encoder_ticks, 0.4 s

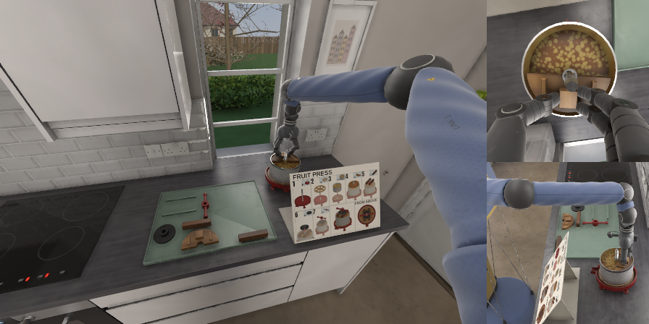R joints 107 23 -123 65 -72 26 43, 981 -250 1084, 0 1 -100, 2 100 1, 26, tips 0 -24 176, 15 25 178, -15 24 178. Torso joints 791. Base. Camera 147 -7 1624, 81 -1 -58, -1 -100 0
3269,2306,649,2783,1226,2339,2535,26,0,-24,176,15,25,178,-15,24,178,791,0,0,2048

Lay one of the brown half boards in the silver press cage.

3270,2307,650,2786,1226,2337,2536,27,0,-25,176,15,26,178,-15,26,178,791,0,0,2048
